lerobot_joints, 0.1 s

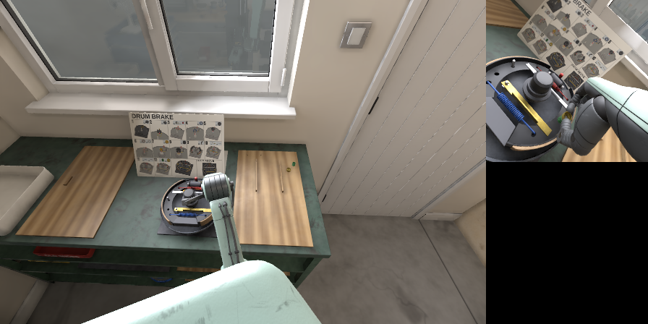R joints -87 12 115 -3 -92 4, 103 534 89, 1 -3 -100, 14 99 -3, 6, tips 23 37 128, 24 72 130, 8 53 78, -13 51 69. Torso joints 625. Base. Head 70 48. Camera 57 75 804, 23 63 -74, 94 -34 0
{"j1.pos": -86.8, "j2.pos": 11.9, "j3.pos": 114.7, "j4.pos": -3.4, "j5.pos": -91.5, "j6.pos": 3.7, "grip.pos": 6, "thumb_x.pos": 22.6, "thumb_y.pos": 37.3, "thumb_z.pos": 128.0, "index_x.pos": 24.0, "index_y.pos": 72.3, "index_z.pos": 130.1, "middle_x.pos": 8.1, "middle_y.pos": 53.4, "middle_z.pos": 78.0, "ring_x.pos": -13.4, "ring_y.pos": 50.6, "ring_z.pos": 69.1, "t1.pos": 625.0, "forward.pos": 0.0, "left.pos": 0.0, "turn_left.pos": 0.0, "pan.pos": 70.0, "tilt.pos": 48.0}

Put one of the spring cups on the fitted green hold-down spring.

{"j1.pos": -86.6, "j2.pos": 11.3, "j3.pos": 114.7, "j4.pos": -3.0, "j5.pos": -90.3, "j6.pos": 3.8, "grip.pos": 0, "thumb_x.pos": 22.5, "thumb_y.pos": 39.7, "thumb_z.pos": 127.0, "index_x.pos": 25.0, "index_y.pos": 68.8, "index_z.pos": 128.6, "middle_x.pos": 8.1, "middle_y.pos": 52.9, "middle_z.pos": 78.7, "ring_x.pos": -13.3, "ring_y.pos": 50.3, "ring_z.pos": 69.7, "t1.pos": 625.0, "forward.pos": 0.2, "left.pos": 0.0, "turn_left.pos": 0.0, "pan.pos": 70.0, "tilt.pos": 48.0}
